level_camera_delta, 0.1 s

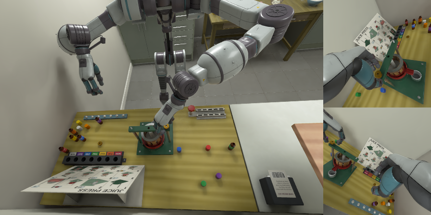R -395 531 514, 0 100 -3, -2 -3 -100, 41, tips 21 27 153, 34 89 154, 9 88 155. L -61 657 333, -1 100 1, 71 0 71, 41, tips 21 -27 154, 33 -89 155, 9 -89 155. Base. Camera 899, -10 82 56, 99 13 0

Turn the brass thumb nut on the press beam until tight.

R500500500500500500499t500500500i500500500m500500500 L499500500499468500499t500500500i500500500m500500500 B500500500
